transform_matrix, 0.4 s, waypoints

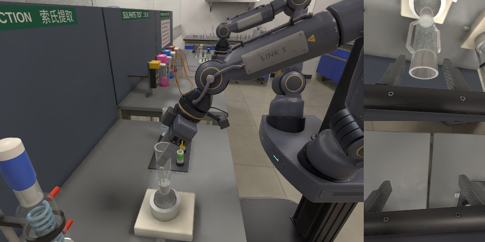R 338 -368 267, 0 0 -100, 0 100 0, 110. L 586 242 252, 50 1 -87, 0 100 1, 61. Camera 548 651 561, -2 -88 -48, -100 1 1
right matrix: -1.000 0.000 -0.003 0.338 0.000 1.000 0.001 -0.368 0.003 0.001 -1.000 0.267; gripper: 0.110
left matrix: -0.866 -0.002 0.499 0.586 0.001 1.000 0.006 0.242 -0.499 0.005 -0.866 0.252; gripper: 0.061

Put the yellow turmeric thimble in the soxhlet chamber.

right matrix: -1.000 0.000 -0.001 0.338 0.000 1.000 0.000 -0.368 0.001 0.000 -1.000 0.268
left matrix: -0.866 -0.001 0.500 0.586 0.002 1.000 0.007 0.242 -0.500 0.007 -0.866 0.254
